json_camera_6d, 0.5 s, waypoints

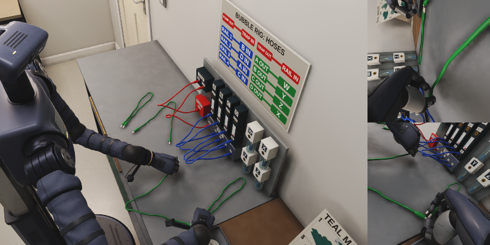R 43 388 1215, -12 60 79, 32 -73 60, 5, tips 18 33 105, 18 61 106, 6 44 73, -10 40 65, -21 39 59. L -40 189 1395, 42 5 91, -82 -40 40, 0, tips 15 -37 124, 16 -57 125, 7 -45 63, -10 -43 56, -22 -42 51. Base. Camera 1157, 0 -71 -71
{"right": {"position": [0.043, 0.388, 1.215], "rotation": [-0.940, -0.323, 0.105, 0.319, -0.733, 0.601], "gripper": 0.005, "thumb": [0.018, 0.033, 0.105], "index": [0.018, 0.061, 0.106], "middle": [0.006, 0.044, 0.073], "ring": [-0.010, 0.040, 0.065], "little": [-0.021, 0.039, 0.059]}, "left": {"position": [-0.040, 0.189, 1.395], "rotation": [-0.386, 0.914, 0.124, -0.822, -0.402, 0.403], "gripper": 0.000, "thumb": [0.015, -0.037, 0.124], "index": [0.016, -0.057, 0.125], "middle": [0.007, -0.045, 0.063], "ring": [-0.010, -0.043, 0.056], "little": [-0.022, -0.042, 0.051]}, "base": [0.000, 0.000, 0.000]}

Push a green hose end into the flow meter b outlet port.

{"right": {"position": [0.037, 0.409, 1.230], "rotation": [-0.941, -0.321, 0.105, 0.318, -0.740, 0.592], "gripper": 0.007, "thumb": [0.017, 0.031, 0.107], "index": [0.018, 0.063, 0.108], "middle": [0.006, 0.044, 0.075], "ring": [-0.010, 0.040, 0.066], "little": [-0.021, 0.039, 0.060]}, "left": {"position": [-0.040, 0.189, 1.394], "rotation": [-0.389, 0.913, 0.125, -0.820, -0.405, 0.404], "gripper": 0.000, "thumb": [0.019, -0.063, 0.113], "index": [0.022, -0.029, 0.112], "middle": [0.006, -0.045, 0.063], "ring": [-0.010, -0.042, 0.056], "little": [-0.021, -0.041, 0.052]}, "base": [0.000, 0.000, 0.000]}
